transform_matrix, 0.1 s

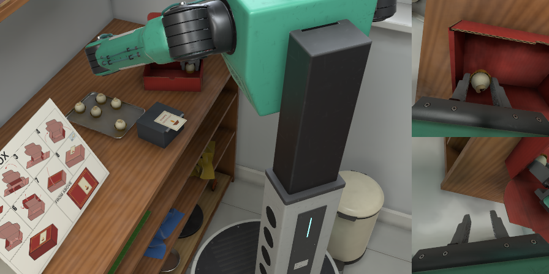R 601 -83 976, 75 10 -65, -10 99 4, 38. L 605 73 870, 25 -10 -96, 41 91 1, 40. Base. Camera -883 567 1999, 68 -25 -69, -35 -94 -1
right matrix: -0.654 -0.099 0.750 0.601 -0.037 0.994 0.099 -0.083 -0.756 0.037 -0.654 0.976; gripper: 0.038
left matrix: -0.876 0.413 0.248 0.605 0.401 0.911 -0.099 0.073 -0.267 0.013 -0.964 0.870; gripper: 0.040
base: 0.000 0.000 0.000

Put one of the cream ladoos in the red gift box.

right matrix: -0.654 -0.099 0.750 0.601 -0.038 0.994 0.099 -0.083 -0.755 0.036 -0.654 0.976
left matrix: -0.875 0.413 0.252 0.607 0.400 0.911 -0.102 0.074 -0.272 0.012 -0.962 0.845; gripper: 0.039
